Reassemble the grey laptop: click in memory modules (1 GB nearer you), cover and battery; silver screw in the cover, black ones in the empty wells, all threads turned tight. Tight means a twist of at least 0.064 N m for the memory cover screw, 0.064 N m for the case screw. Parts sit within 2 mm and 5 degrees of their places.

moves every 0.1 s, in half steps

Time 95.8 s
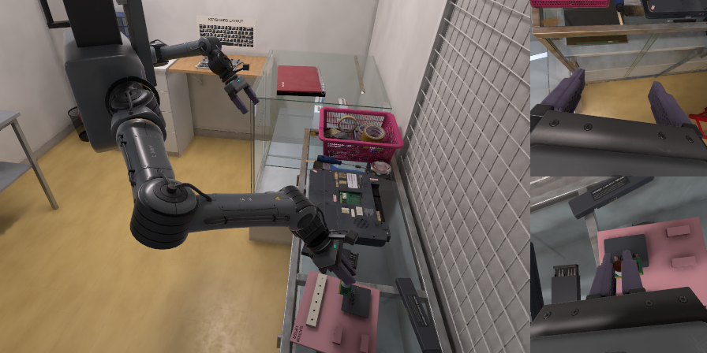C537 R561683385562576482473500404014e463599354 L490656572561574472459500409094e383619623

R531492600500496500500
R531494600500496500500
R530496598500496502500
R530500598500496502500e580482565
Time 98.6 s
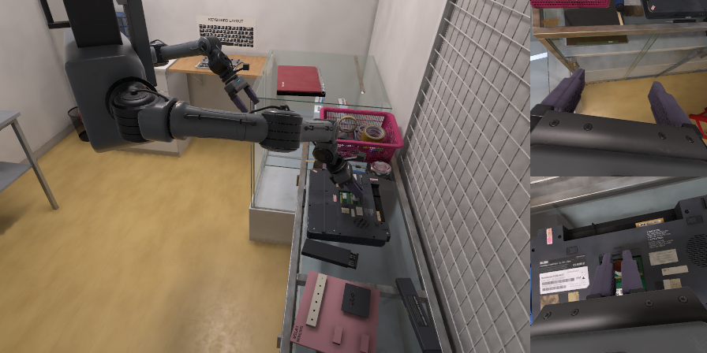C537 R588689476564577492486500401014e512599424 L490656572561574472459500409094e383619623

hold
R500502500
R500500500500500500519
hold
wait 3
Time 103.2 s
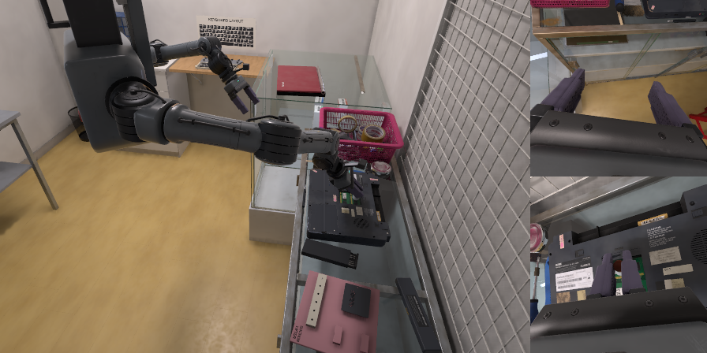C537 R588687474566575508487522403014e510599410 L490655572561574472459500409094e383619623

R488472466490500500500
R477480438476500504500
R470484421470500505500e494472477
R471488423470502505500
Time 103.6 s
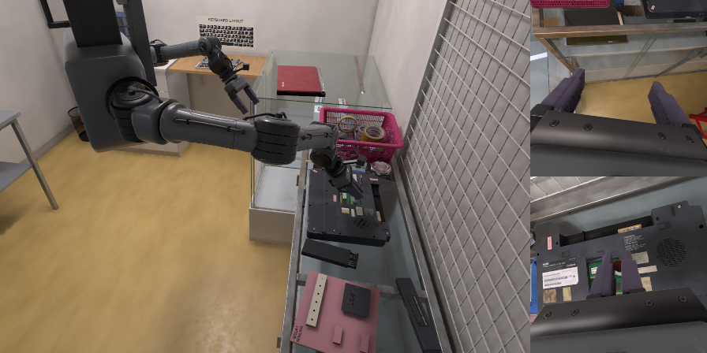C537 R584682465565576500487511401014e508594404 L490656573561574472459500409094e383619623

R482492453483502504500
R494500483
R500502498498500500500
hold
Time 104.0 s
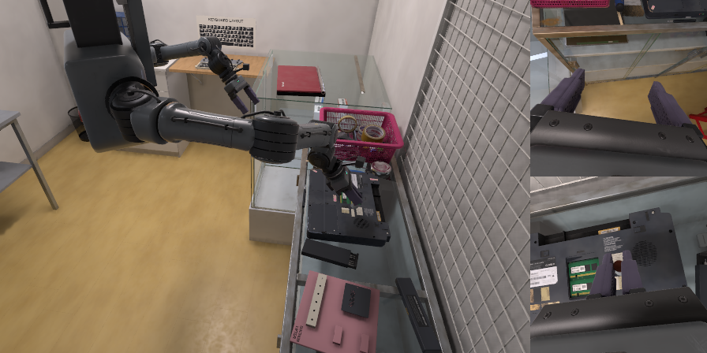C537 R581681456564577491486500401014e507592403 L490655573561574472459500409094e383619623

hold
hold
R485502463500496500500
R468502428500490500500
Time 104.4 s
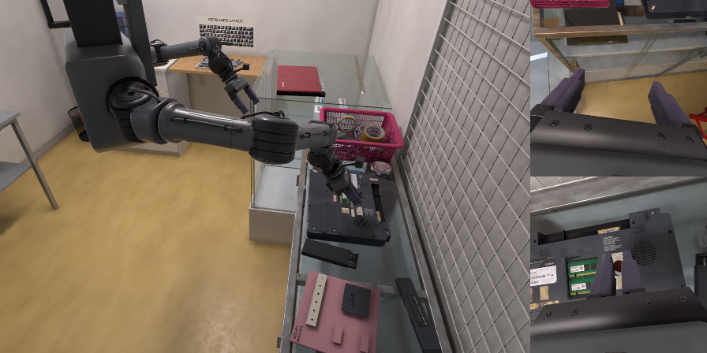C537 R580681454564576492487500401014e506592400 L490655573561574472459500409094e383619623

R462504411500488500500
R463504414500490500500
R462504421500490500500
R462504419500488500500
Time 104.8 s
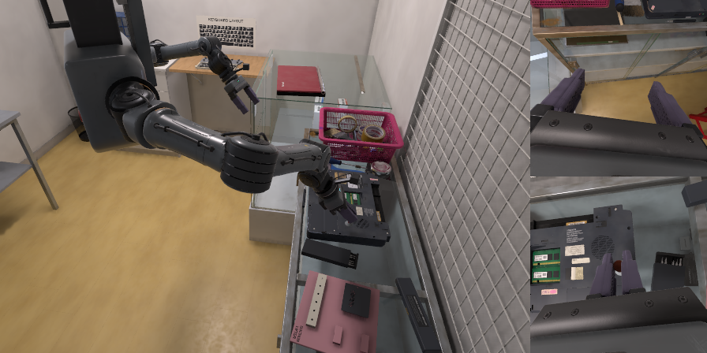C537 R573682437564576496495500400014e493593378 L490655573561574472459500409094e383619623

R463504414500488500500
R463504414500490500500
R464502418502490500500
R464502418502488500500
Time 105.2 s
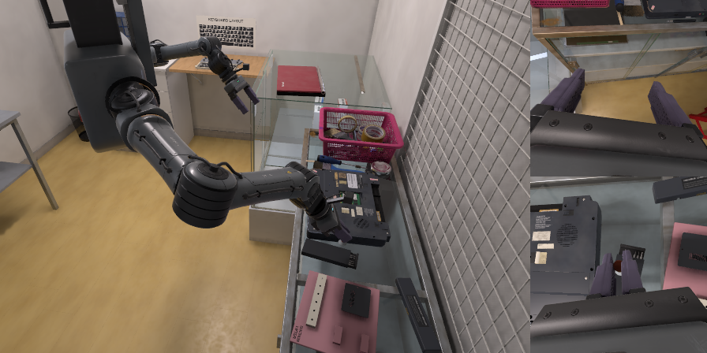C537 R563683416564576503504500400014e474597360 L490655573561574472459500409094e383619623

R463502416500488500500
R465504422500490500500
R480502453500494500500
R494500485
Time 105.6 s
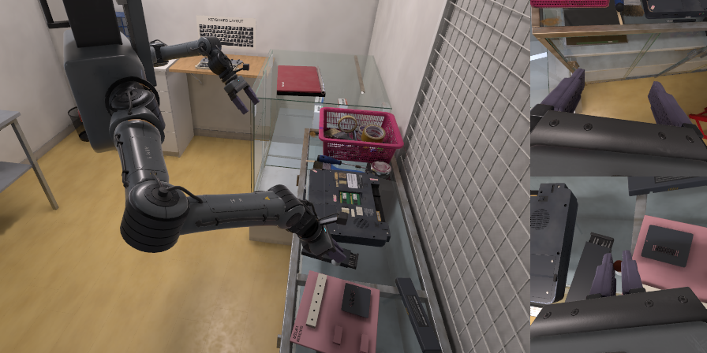C537 R557683401564576507511500401014e457600352 L490656572561574472459500409094e383619623

R502500500
hold
hold
hold
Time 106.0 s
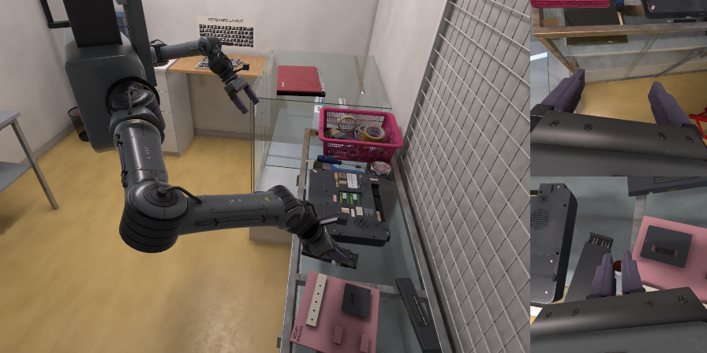C537 R557683400564576507511500401014e457600352 L490656573561574472459500409094e383619623

R507504488500486500500
R515506476500470500500
R517506469500464500500
R518506471500464500500
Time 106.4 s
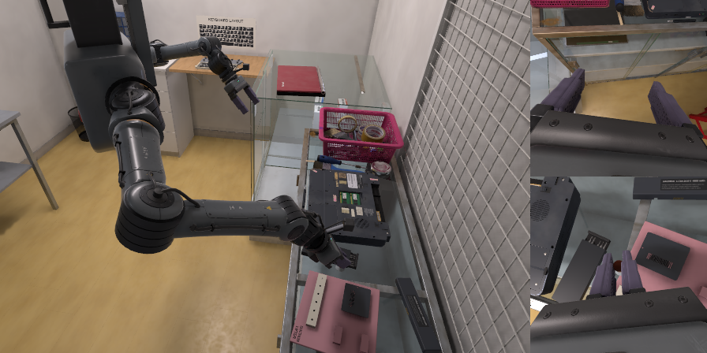C537 R559684396562577519529500404014e455600351 L490656572561574472459500409094e383619623

R516508471500464500500
R516508471500464500500
R518508471500466500500
R515506470500466500500
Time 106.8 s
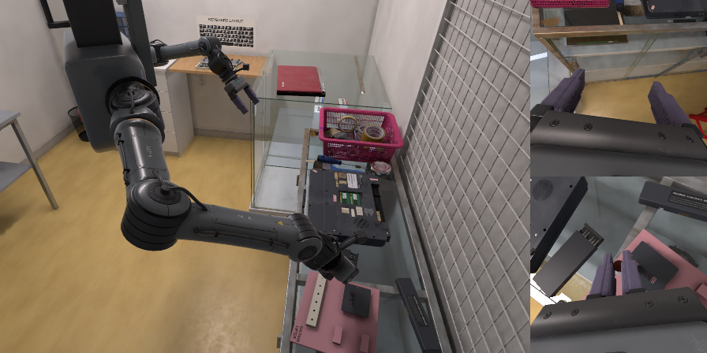C537 R563686389554577535554500416014e459599352 L490656572561574472459500409094e383619623

R513506470500466500500
R513508470500466500500
R512510474500464500500
R511512479500466500500
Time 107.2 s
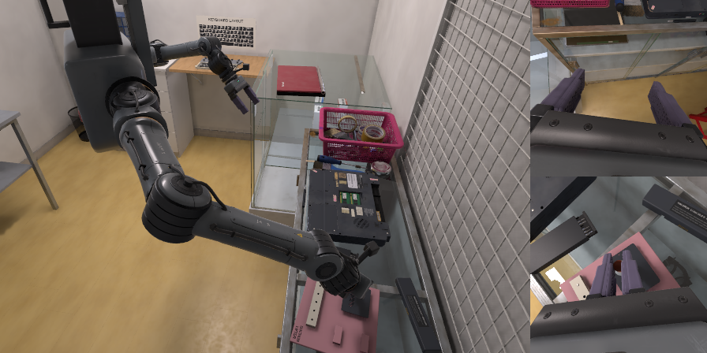C537 R566688383543576548575500434014e467598356 L490656572561574472459500409094e383619623

R508520484500480500500
R505528488500492500500
R501530494
R498522500
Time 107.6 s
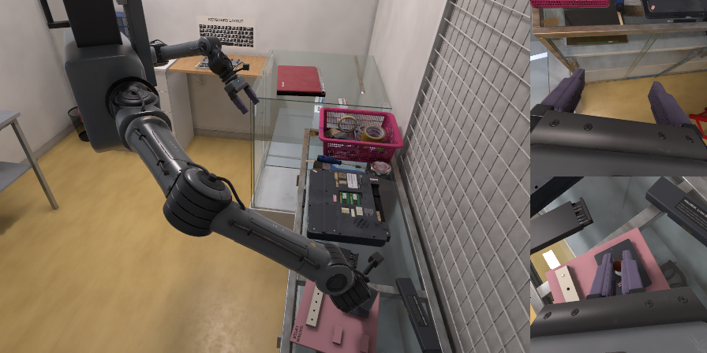C537 R567692380537576553581500442014e474600360 L490656573561574472459500409094e383619623

R498512500
R498506500
R500496500
R500482500
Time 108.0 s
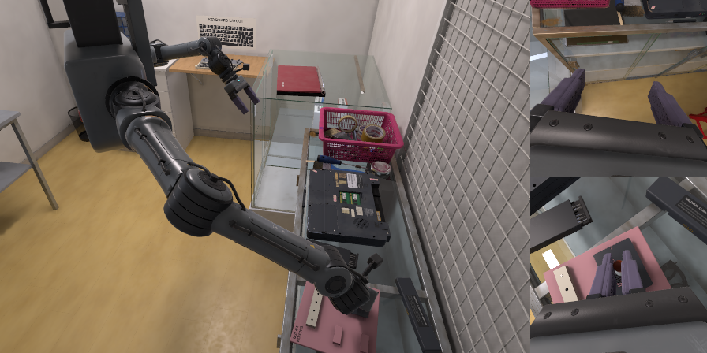C537 R567693380538576552581500442014e474600360 L490656573561574472459500409094e383619623

R502472500
R502472500
R500482500
hold
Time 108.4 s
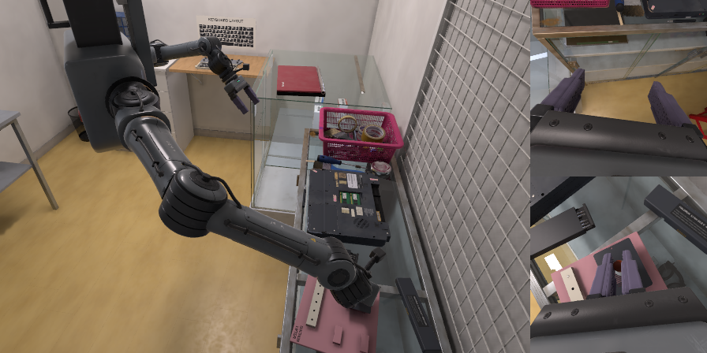C537 R567688380538576552581500442014e472599359 L490655572561574472459500409094e383619623

hold
hold
R508492539500516500500
R517484576500530500500
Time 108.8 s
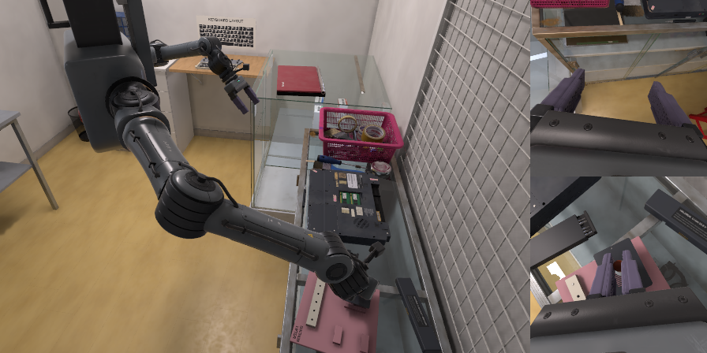C537 R568687386542576549576500435014e470598358 L490656572561574472459500409094e383619623

R517480588500536500500
R517480586500536500500
R517482588500536500500
R518486592500536500500
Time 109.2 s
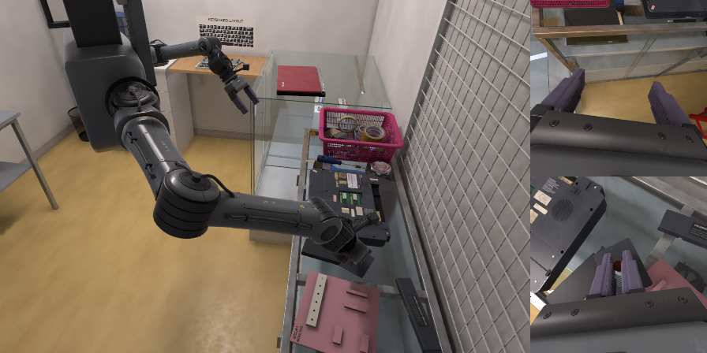C537 R572683403552577537558500419014e470598358 L490656572561574472459500409094e383619623

R519488594500534500500
R518494592500534500500
R517496584500534500500
R515498579500534500500e561496549
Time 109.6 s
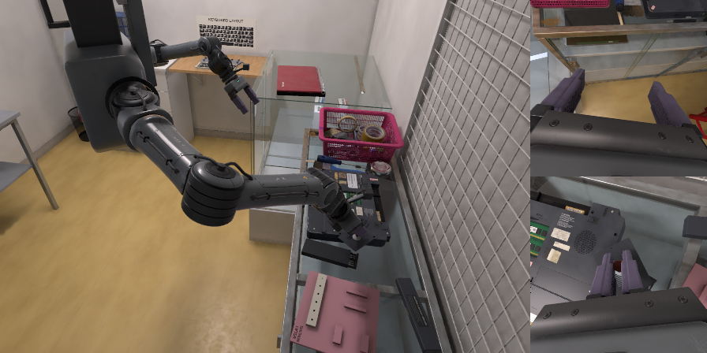C537 R576682426561577520532500405014e480598364 L490655573561574472459500409094e383619623

R514502575500536500500e566494560
R517502576500536500500e571492573
R515506579500536500500
R516506581500536500500
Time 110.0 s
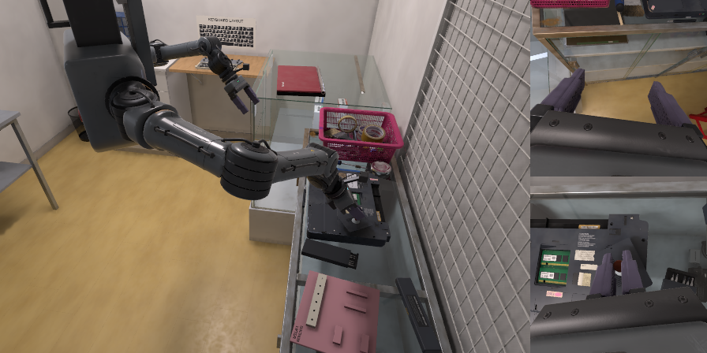C537 R579683443564577503504500400014e495596380 L490655572561574472459500409094e383619623

R514508583500536500500
R515506585500538500500
R515508585498538500500
R515508587500536500500
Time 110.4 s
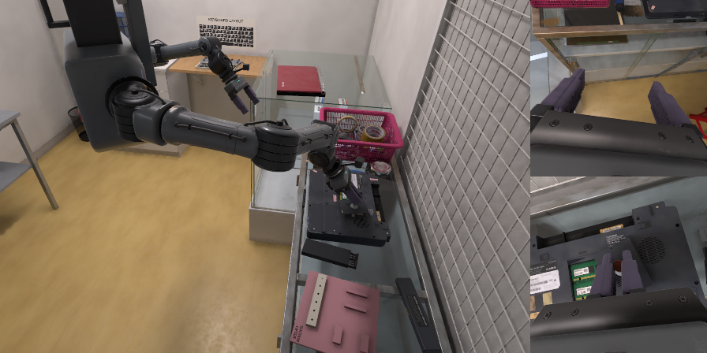C537 R582684459563576487480500402014e509600407 L490656572561574472459500409094e383619623

R513508587500536500500
R511508578500534500500
R504504549500522500500
R499502515
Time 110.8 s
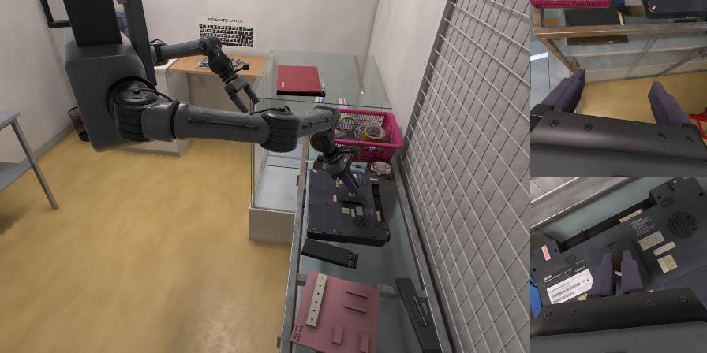C537 R584685476558577473457500410014e512605433 L490655573561574473459500409094e383619623

R501500498
hold
hold
hold
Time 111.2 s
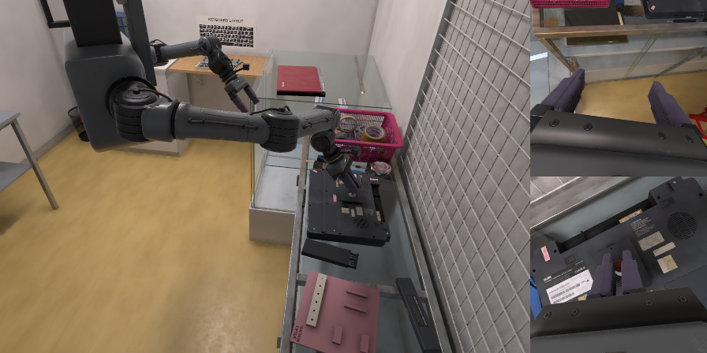C537 R584686475558577473458500409014e512605434 L490655573561574472459500409094e383619623

hold
R500508500
R500514500
R500516500
R500512500
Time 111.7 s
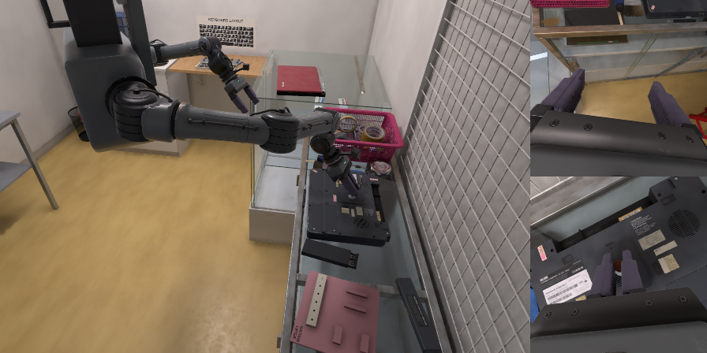C537 R584687475558577473458500409014e512606434 L490656573561574472459500409094e383619623

R500506500
hold
hold
R500502500
R500500500500500500519
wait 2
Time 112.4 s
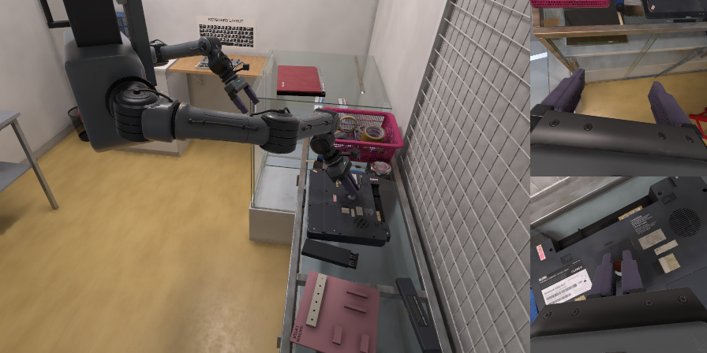C537 R584688475558577473458500409014e512606434 L490656573561574472459500409094e383619623

hold
hold
hold
hold
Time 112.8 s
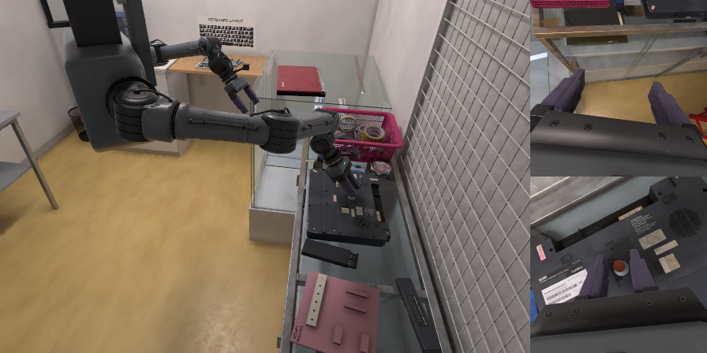C537 R584688475558577473458500409033e512606434 L490655573561574472459500409094e383619623

R500508500
R500518500
R498520499
R498516499
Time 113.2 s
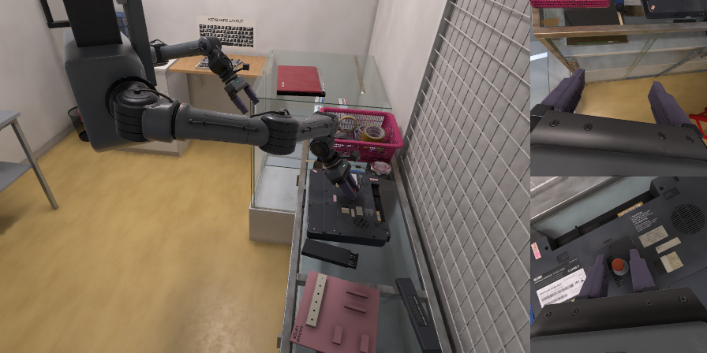C537 R584691475558577473458500409033e511608435 L490655573561574472459500409094e383619623

R500514498
R498514499
R498516499
R496522499
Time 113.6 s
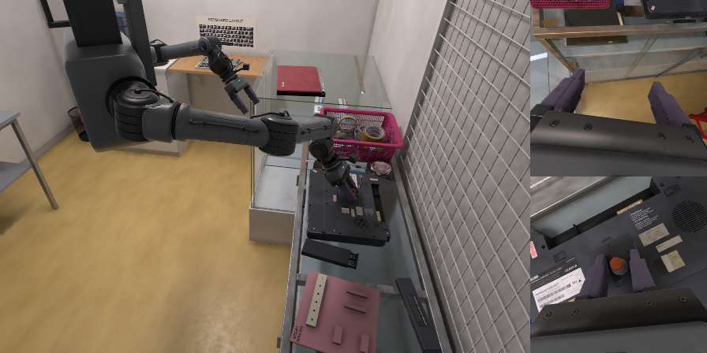C537 R584692475559576473458500409033e511608435 L491655572561574472459500409094e383619623

hold
R496520499
R500506498
R502492500e502488501
